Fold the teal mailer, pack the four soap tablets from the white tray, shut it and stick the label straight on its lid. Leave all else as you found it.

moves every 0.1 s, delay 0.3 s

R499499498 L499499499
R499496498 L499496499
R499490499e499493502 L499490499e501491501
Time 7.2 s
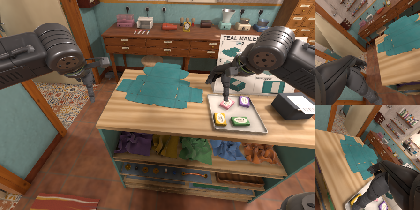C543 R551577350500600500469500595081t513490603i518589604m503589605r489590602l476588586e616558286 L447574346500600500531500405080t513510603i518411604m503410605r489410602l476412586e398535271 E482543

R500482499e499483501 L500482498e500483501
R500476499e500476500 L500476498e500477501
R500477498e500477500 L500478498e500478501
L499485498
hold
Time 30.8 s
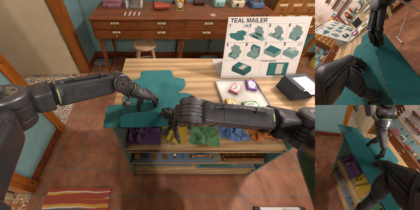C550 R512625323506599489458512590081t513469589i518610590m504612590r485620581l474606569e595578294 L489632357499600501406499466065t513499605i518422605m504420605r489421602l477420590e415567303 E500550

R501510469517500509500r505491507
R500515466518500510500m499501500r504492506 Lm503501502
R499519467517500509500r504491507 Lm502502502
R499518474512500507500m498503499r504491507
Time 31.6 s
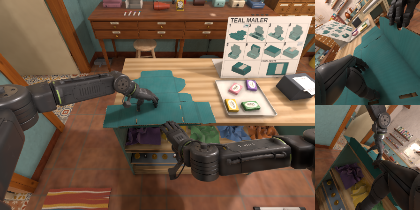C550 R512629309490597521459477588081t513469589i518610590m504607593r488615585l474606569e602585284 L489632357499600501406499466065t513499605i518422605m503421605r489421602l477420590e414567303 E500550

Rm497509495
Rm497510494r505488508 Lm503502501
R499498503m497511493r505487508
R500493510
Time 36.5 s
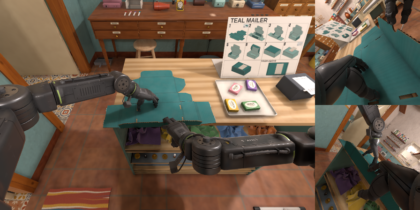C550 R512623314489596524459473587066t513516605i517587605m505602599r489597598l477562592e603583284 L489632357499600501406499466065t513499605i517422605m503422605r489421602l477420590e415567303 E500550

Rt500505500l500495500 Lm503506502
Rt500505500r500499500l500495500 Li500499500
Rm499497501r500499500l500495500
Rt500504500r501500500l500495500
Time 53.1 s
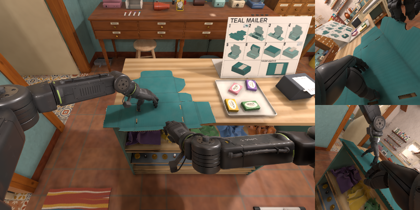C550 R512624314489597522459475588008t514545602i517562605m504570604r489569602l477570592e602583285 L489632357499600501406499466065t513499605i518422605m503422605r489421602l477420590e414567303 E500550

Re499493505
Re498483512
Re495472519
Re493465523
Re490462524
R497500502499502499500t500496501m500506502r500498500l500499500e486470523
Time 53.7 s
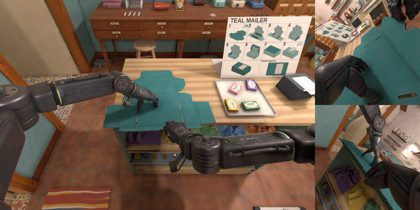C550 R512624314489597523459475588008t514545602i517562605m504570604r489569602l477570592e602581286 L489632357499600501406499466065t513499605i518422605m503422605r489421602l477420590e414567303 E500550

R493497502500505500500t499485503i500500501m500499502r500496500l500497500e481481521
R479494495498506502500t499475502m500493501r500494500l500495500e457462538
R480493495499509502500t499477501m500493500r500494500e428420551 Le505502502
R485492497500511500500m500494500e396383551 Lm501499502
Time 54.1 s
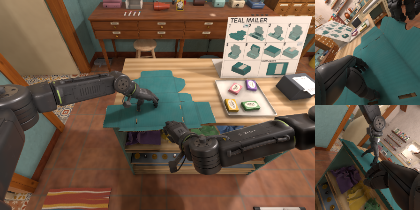C550 R512624314490597523460475588010t513543603i517562605m503570604r489569602l477569592e600571292 L489632357499600501406499466065t513499605i518422605m504422605r489421602l477420590e414567303 E500550

R495492501501513498500l500499500e383376532
R503492504502512497500e401404511
Re435441499 Lm500499502
hold
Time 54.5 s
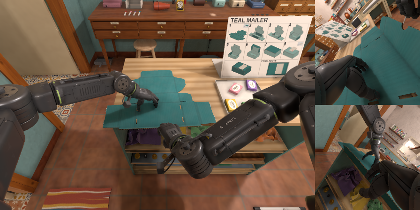C550 R505622312488597522468475591031t512518604i517562605m503562605r489562602l477565592e583554305 L489632356499600501406499466065t513499605i518422605m504422605r489421602l477420590e414567303 E500550

hold
R502500501500501499500
hold
R500500500
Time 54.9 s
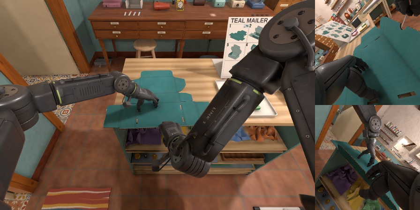C550 R507620313492597525475474593032t512517604i517562605m503562605r489562602l477564592e560530309 L489632356499600501406499467065t513499605i518422605m503421605r489421602l477420590e415567303 E500550

hold
hold
Lm501500502
hold
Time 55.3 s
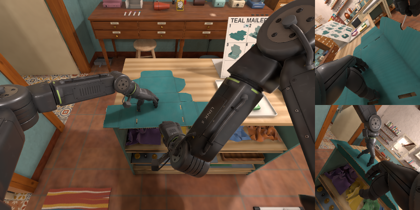C550 R507620313493597525476474593032t512517604i517562605m503562605r489562602l477564592e558529308 L489632356499600501406499467065t513499605i518422605m503421605r489421602l477420590e415567303 E500550

R501501501
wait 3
R506509499499495499500t500501500i501498500m500498500r500499500l500499500e513510501
R511517497498490499500t500505500i501494500m500495500r500495500l500495500e527518502
R516524494498486499500m500495500e538525502
R518526491497485499500t500505500i500494500m500495500r500495500l500495500e544530499
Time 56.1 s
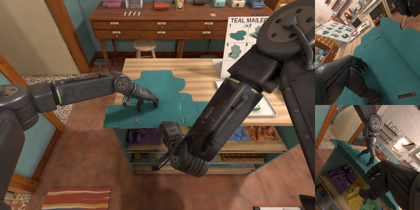C550 R507620313493597525475474593032t512517604i517562605m503561605r489562602l477564592e558529308 L489632356499600501406499467065t513499605i518422605m503421605r489421602l477420590e415567303 E500550

R515525494498489500500t500504500i500494500m500495500r500495500l500495500e541534497
R510523498499493500500t500504500i500494500m500494500r500495500l500495500e536536496 Lm500501503
R506521504501497501500t500504500i500494500m500494500r500495500l500495500e530534496
R504519509t500504500i500494500m500494500r500494500l500495500e526534494
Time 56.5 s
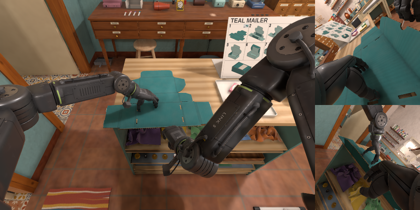C550 R511627311492597522463477590020t512522604i518555606m503555606r489556602l477558592e567536309 L489632356499600501406499467065t513499605i518422605m504421605r489421602l477420590e415567303 E500550

R502513520502500501500t500504500i500494500m500494500r500494500l500495500e527528492
R499504530502500501500t500505500i500494500m500494500r500494500l500495500e528521490 Lm501500502
R499495533502500501500t500505500m500495499r500494500l500495500e528512490
R499490530t500505500l500494500e524506490
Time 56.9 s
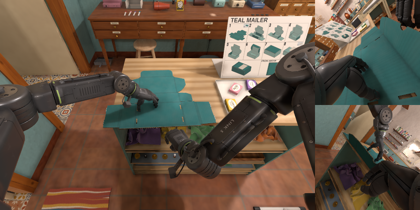C550 R512633313490597522459476588008t512527604i518547606m503548606r489549602l477552592e577546308 L489632356499600501406500467065t513499605i518422605m503422606r489421602l477420590e414567303 E500550

R499486525500500501500t500505500m500498500e520502491
R499485523499500500500t500504500i499499500m500501500e518501492
R499486521497500499500t501512495i499493497m500497498e515500493
R499487522496500498500t503525487i498485493m501493496e511500495
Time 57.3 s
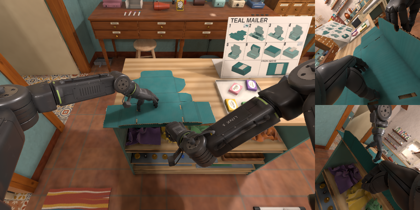C550 R512633322490597523459475588000t512532605i518543606m503542605r489542602l476545592e585551305 L489632356499600501406500467065t513499605i518422605m503422606r489421602l477420590e414567303 E500550

R497485528493502497500t507537474i498478487m501488494r500501500e505495497 Lm501500501e505502502
R495483534491504496500t509540469i497476485m501488493e496487502
R494486534488505495500t509536471e487482506
R495492530487506495500t509534472e482482508 Lm501500502
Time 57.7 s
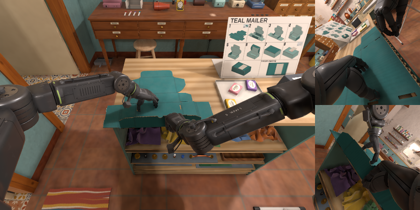C550 R512629328491598520459478589000t511538603i518541605m504541604r489541602l476543592e589551302 L489632356499600501406499467065t513499605i518422605m503422605r489421602l477420590e414567303 E500550

R496500524487504495500t509533473e481485508
R497505519489503496500e483489507
R498506513e485493506
R499504508496501498500e490496504
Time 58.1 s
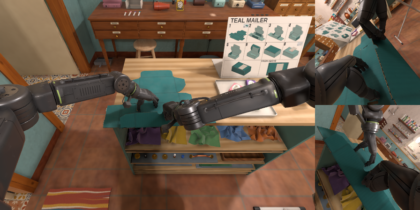C550 R511625337496599510462489592000t511543601i518538604m503540604r490541602l476543592e587547303 L489632356499600501406499466065t513499605i518422605m503422605r489421602l477420590e415567303 E500550

R500504505498500499500
hold
hold
hold
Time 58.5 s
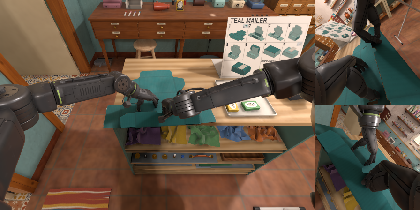C550 R510626341500600501465499594000t511543601i518538604m503537603r490539601l476543592e583544306 L489632357499600501406499466065t513499605i518422605m502421605r489421602l477420590e415567303 E500550

R500505504 Lm503501503
R500506505500499500500t508532474
R501507506
R501507507m501493495 Lm503501502
Rt508529477m501496498r499502503l500497500
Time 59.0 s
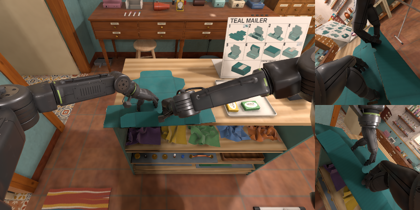C550 R510626341500600500465500594000t511544601i518539604m503537603r490538600l476543592e582544306 L489632357499600501406499466065t513499605i518422605m502421605r489421602l477420590e415567303 E500550

R501507505t507525482i497480489m500497499
Rt506521486i497483491m500498500l501497500 Lm504502501
Rt505517490i498485493m500500501
Rt504513493i498489494m500502502
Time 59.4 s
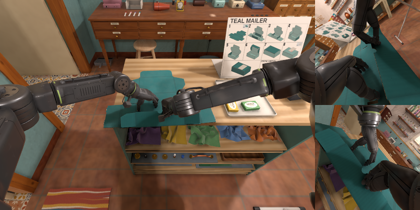C550 R510627342500600501464499593000t511545600i518538604m504534600r490536600l476543592e582544306 L489632357499600501406499466065t513499605i518422605m503421606r489421602l477420590e415567304 E500550

Rt503509496i498492496m500504503
R502506502t502503499i499495498m499505504
R502501496502500501500t502498501i500497499m499507504 Lm504503502
R504495489505499502500
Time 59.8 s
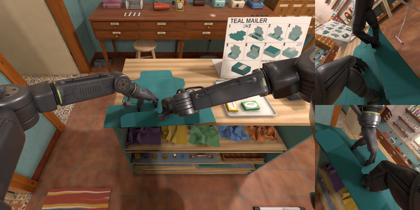C550 R510626343500600501464499593000t511543601i518538604m504532600r490536601l477540592e582544306 L489632357499600501406499466065t513499605i518422605m503421605r489421602l477420590e415567304 E500550

R504493482509497504500t502499501
R505495475512496505500t502498501i499499499m499508504r499505501l500501500 Lm503503502
R506504466513494506500t502498501r500506501l500504500e524522489
R507514460513494506500t502500501i499497499m499507504e523530488 Lm502502502e505503502
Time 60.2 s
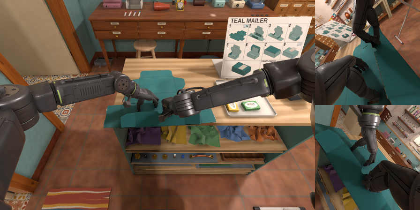C550 R510626342500600502464499593000t511543601i518539604m504532600r490536601l477540592e584545306 L489632357499600501406499466065t513499605i518422605m504421605r489421602l477420590e415567303 E500550

R506519459511495506500t503502500i499495498m499506504 Lm501502502
R504520462508497505500t503503499
R502519467506499504500t503501500i499495498
R501519472504500503500t503503498i499494497
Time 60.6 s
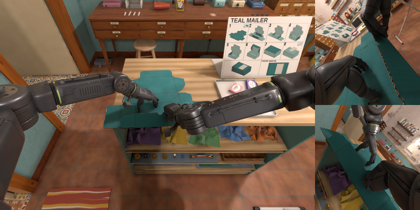C550 R512625335495599513460486591000t511543601i518540605m504533600r490540602l477542592e590550302 L489632357499600501406499466065t513499605i518422605m505422605r489421602l477420590e415567302 E500550

R500515481t503505498i499493497m500505503
Rt503507497i499492497m500504503
R500504495t503508496i499491497
Rt503509495
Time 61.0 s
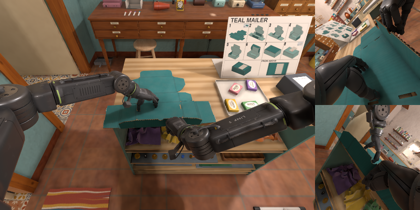C550 R513632323490597522459475588000t511544601i518540605m504533600r490542602l477544592e594559299 L489632356499600501406499466065t513499605i518422605m504422605r489421602l477420590e414567302 E500550

Rt503507496i499492496 Lm501502502
Rt503510494i498490495m500503502
R501497499t503511494
R503485494499500499500t503503498i499497499m499508504r499504500l499504500 L500506498
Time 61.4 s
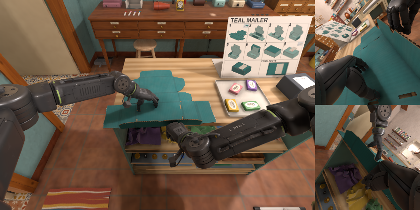C550 R513634320489597523459474587000t511544601i518540605m504534600r490542602l477544592e594562299 L489632356499600501406499466065t513499605i518422605m504422605r489421602l477420590e414567302 E500550

R506470491497499498500t502488502i501510501m499514504r500508500l499510500 L499504499
R508458496494498497500t502477504i501517501m499524506r500515500l500512500 L497503500498497502500
R509452505493496496500t502476504m499523506l500512500 L493503500498493502500
R507456511493495497500i500514501r500508500 L489504500498489502500
R505464513495495498500t499489502m500510502l500505500e508458492 L486504500499486502500
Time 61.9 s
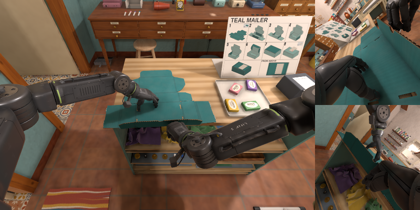C550 R513631319489597522459475588000t511544600i517541605m504534599r490546602l476548592e595560298 L489632356499600500406499466065t513499605i518422605m504422605r489421602l477420590e415567303 E500550

R503471512496496498500e505466493 L484504501499484502500e493491498
R502475513497496498500r500501500 L483504501499483502500m497506501e491490497
R502480514497495498500 L481504500498480501500m497507501e491489497
R502485516497493498500 L479504500499477501500m498508501
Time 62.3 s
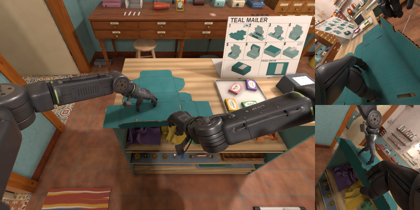C550 R516618321492598515454483587023t513522604i518558605m503557605r490558602l476560592e599547295 L487632357499600499409498459066t513499605i518422605m507418606r489421602l477420590e413565302 E500550

R503489518497492498500 L478504500499475501500m497508501
R502491518497491498500 L478504501499474501500m497509500
R501493518497490498500 L480504501498476501500m497509500
R500494517498490498500e497489499 L484504500498480501500m497507500
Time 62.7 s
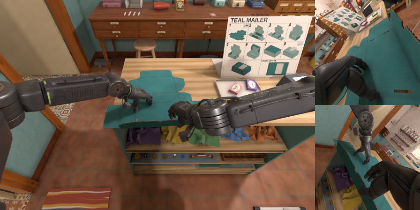C550 R517611325493599512450486585025t512520605i518558605m503558605r490559602l476561592e600539293 L482632357499600499419498442067t513499605i518422605m506418606r489421602l477420590e409562301 E500550

R499496513
hold
Lm499503501
L497504499499498501500m499502501
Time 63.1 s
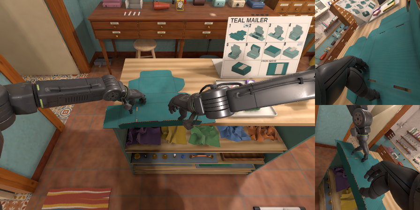C550 R518609330494600508441490580025t512520605i518558605m503558605r490559602l476561592e600534292 L477632358499600498435498424064t513499605i518422605m503424605r489421602l477420590e406562298 E500550

Lm499501501
hold
Lm499500501
hold
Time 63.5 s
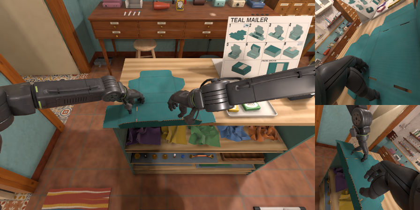C550 R517608332495600507438491578025t512520605i518558605m503558605r490559602l476561592e599533292 L476632358499600498439498421063t513499605i518422605m503425605r489421602l477420590e405562298 E500550

Lm499499501
hold
R499499499 Lm499498501
hold
Lm498497501
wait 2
L498491499m498496501
L496479499
L484467496
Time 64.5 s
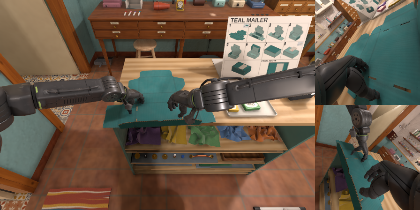C550 R517608332495600507438491578025t512520605i518558605m503558605r490559602l476561592e600533293 L476632358499600499440498420064t513499605i518422605m503424605r489421602l477420590e405562298 E500550

L471460492m501500500
L460458488m502502499e468474477
L457460488
L467471491
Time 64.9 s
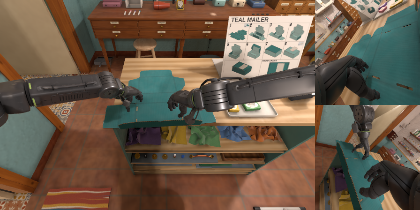C550 R517608332495600507438491578025t512520605i518558605m503558605r490559602l476561592e600533292 L474626357498600498440497420066t513499605i518422605m502420606r489421602l477420590e404559296 E500550

L480482494
hold
hold
R500500499
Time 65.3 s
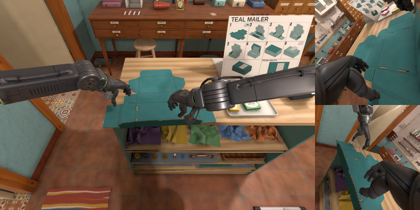C550 R517607332495600507438491578025t512520605i518558605m503558605r490559602l476561592e600533292 L462614354499600498440498420065t513499605i518422605m504422605r489421602l477420590e394552290 E500550

L500499499
hold
Lt514494501i500493499m500496501
Lt538472495i501481494m500486500r499493499l499498499
Lt546450481i503468484m500468494r498477495l496491495
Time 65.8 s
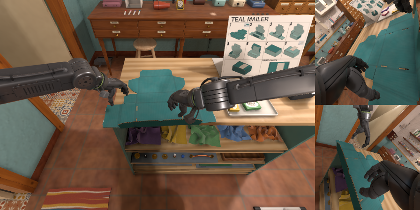C550 R517607332495600507438491578025t512520605i518558605m503558605r490559602l476561592e600533292 L461613354498600497440497420065t513499605i518422605m504422605r489421602l477420590e392551288 E500550

Lt530436466i504469481m500462487r497469489l493484490
Lt498439462i503482487m500470485r497469483l491480484
Lt486461474i501492493r498480486l493484485
Lt485482489i501495495m500492492r499490491
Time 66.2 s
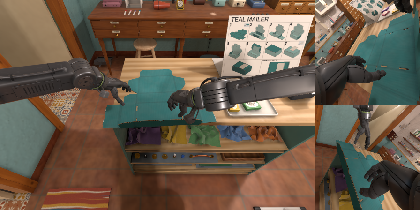C550 R517607332495600507438491578025t512520605i518558605m503558605r490559602l476561592e600533292 L461613354498600497440497420054t558463594i520395595m503397603r488405599l475417588e393551288 E500550

Lt491495498m500495494
R500500499499501500500t500497500i500503500m500503500r500502500l500502500
R498502499498506500500t500492500i500508500m500508500r500508500l500508500 Lt498499500
R495503499497512499500t500490500i500510500m500510500r500510500l501508500
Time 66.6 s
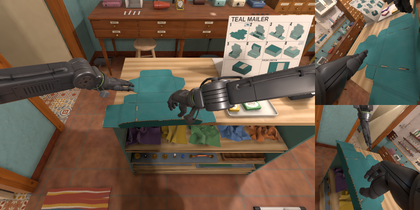C550 R517607332495600507438491578025t512520605i518558605m503558605r490559602l476561592e600533292 L461613354498600497440497420024t550414562i522381583m503374588r486379583l467400575e393551288 E500550

R493505498496517498500l501507500
R491505498496519497500
R491505498495520497500
R491505499495520497500e475500517
